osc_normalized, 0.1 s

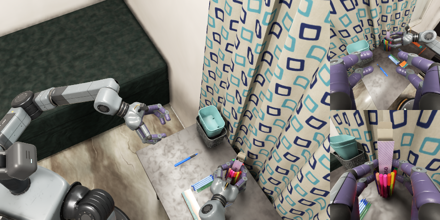R 459 -669 132, 93 -20 -31, -21 -98 -1, 28, tips 23 -23 178, 22 24 179, -22 38 175, -22 -38 175. L 469 -348 308, 8 -85 -52, -100 -9 0, 60, tips 22 39 166, 22 -40 166, -22 -40 166, -22 39 166. Camera -129 -592 1450, 51 20 -84, 31 -95 -4

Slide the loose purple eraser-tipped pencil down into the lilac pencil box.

[-0.050, -0.089, 0.002, -0.008, -0.009, -0.043, 0.83, 0.000, 0.000, 0.000, 0.000, 0.000, 0.000, 0.000, 0.000, 0.000, 0.000, 0.000, 0.000, 0.000, 0.000, 0.000, 0.000, 0.000, 0.000, 0.22, 0.000, 0.000, 0.000, 0.000, 0.000, 0.000, 0.000, 0.000, 0.000, 0.000, 0.000, 0.000]
